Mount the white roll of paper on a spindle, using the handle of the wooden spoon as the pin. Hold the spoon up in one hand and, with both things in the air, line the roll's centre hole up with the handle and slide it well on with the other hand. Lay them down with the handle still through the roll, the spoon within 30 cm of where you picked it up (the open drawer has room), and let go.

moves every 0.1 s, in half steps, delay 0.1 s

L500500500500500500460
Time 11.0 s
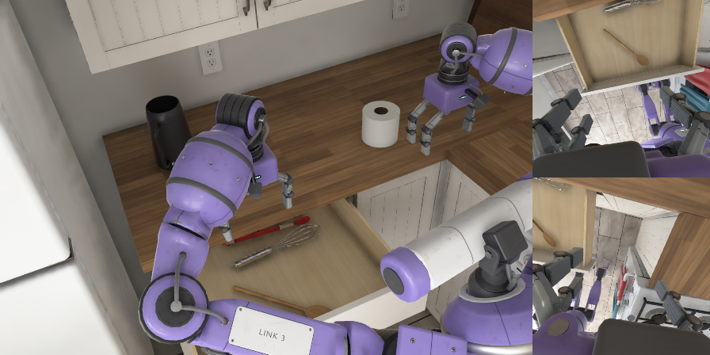C540 R590686498500600500591500540128e664649464 L480678431500600500591500540128e454651359

R498504511505500503500 L502516504500494500460
R496510526513498506500 L508540510500486500460e491520506
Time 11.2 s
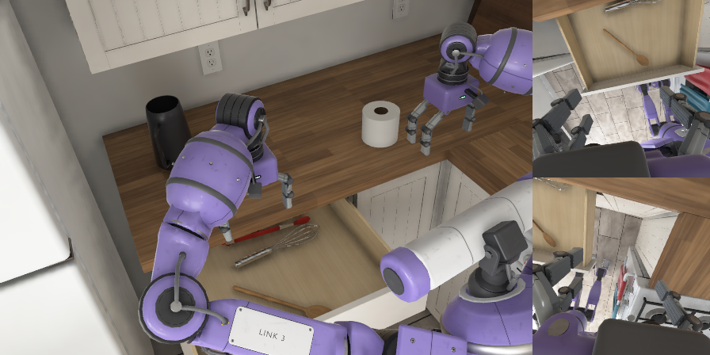C540 R590687498499600501591500540128e664650464 L480679432500600500591500542128e454651359

R493518542520498510500 L513568517500478500500e488530512
R488524558527498514500 L515588525500470500500
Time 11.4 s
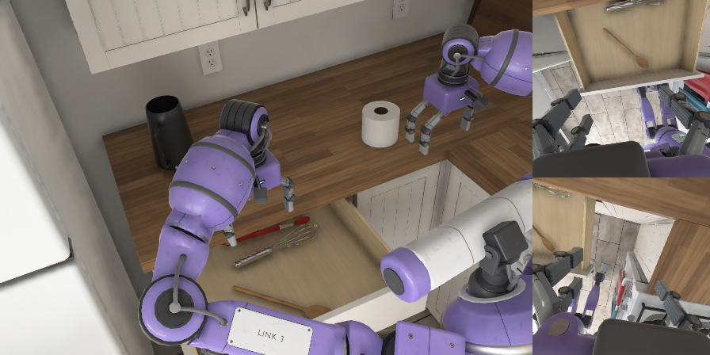C540 R589688503496600509591500541128e666651464 L482686433499600500587501549124e453654360

R487528567530496516500e523530500 L518598528501466498460
R489528568532496517500 L519600526501464498460
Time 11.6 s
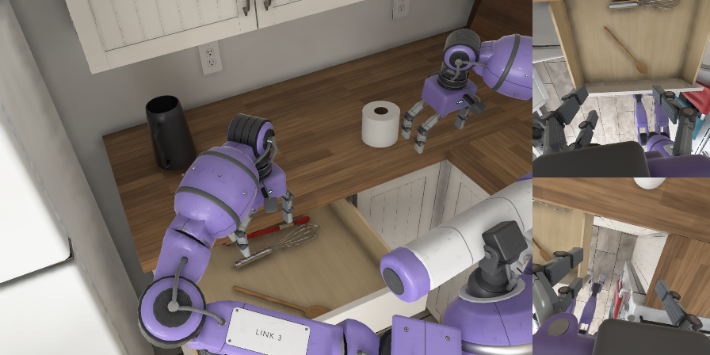C540 R588691510490598519591501542128e668654464 L484697436500600500580500560090e452657361

R489528568533498515500 L519602526500464500460
R489526568533498515500 L519602526500464500460
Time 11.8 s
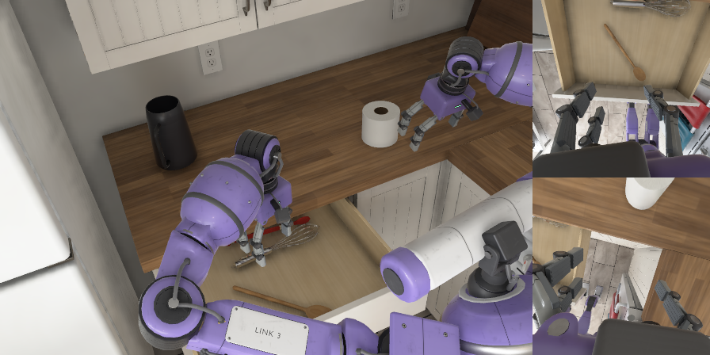C540 R587694518484594531590501543128e671657464 L486708439500600499571501571071e451659364

R488528570532496517500 L518602528501464498465
R488528570534496518500 L518602528503466499500e498516529
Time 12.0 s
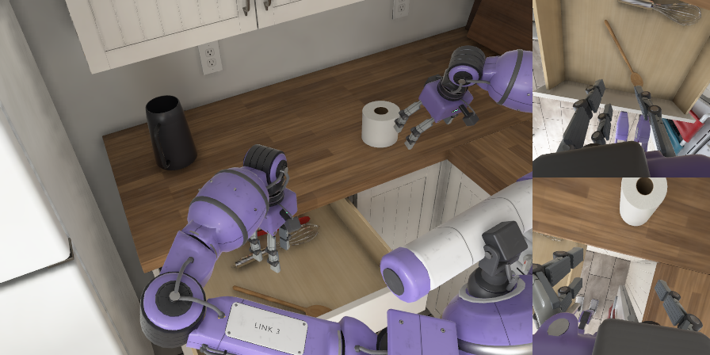C540 R585698525479589541590501544128e673659463 L488720442500600499560500580035e451661367

R489528568534496518500 L516602524502468501500e500512531
R489526568534498518500 L515602518500472500500
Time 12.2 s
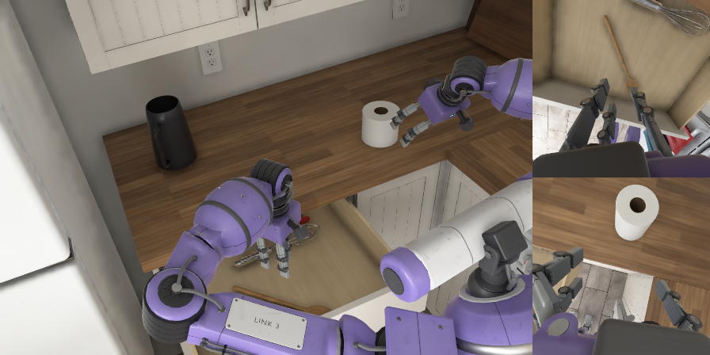C540 R584700533473581551589501546128e675661462 L490731445500600500550501587036e451663370

R487528567535498516500 L510604515501480498500
R483530567535496516500 L505606510503488499500
